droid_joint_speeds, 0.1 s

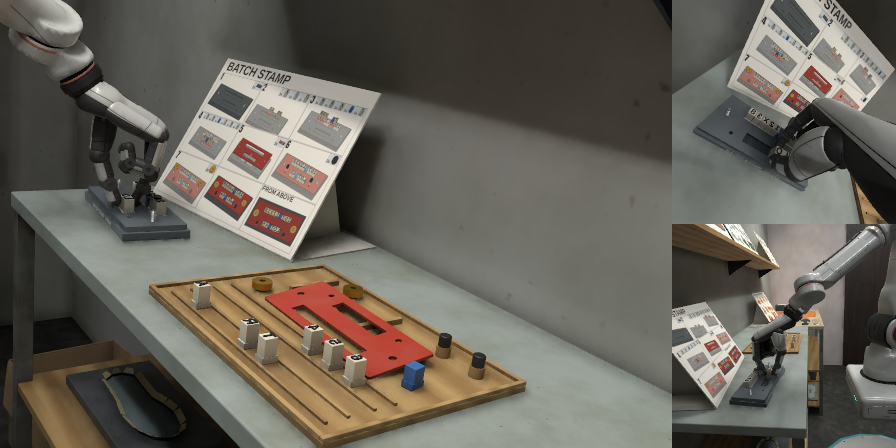R joints -25 -15 139 -50 35 54, 476 136 49, 0 -1 -100, 99 -12 0, 0, tips 29 50 177, 30 84 178, 7 58 91, -14 53 83, -30 53 77. Torso joints 365. Base. Camera 15 -1037 388, 58 76 -27, 81 -58 12

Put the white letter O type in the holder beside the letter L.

[0.00, 0.00, 0.00, 0.00, 0.00, 0.00, 1.00, 0.000, 0.000, 0.000, 0.000, 0.000, 0.000, 0.000, 0.000, 0.000, 0.000, 0.000, 0.000, 0.000, 0.000, 0.000, 0.000, 0.000, 0.000, 0.00]
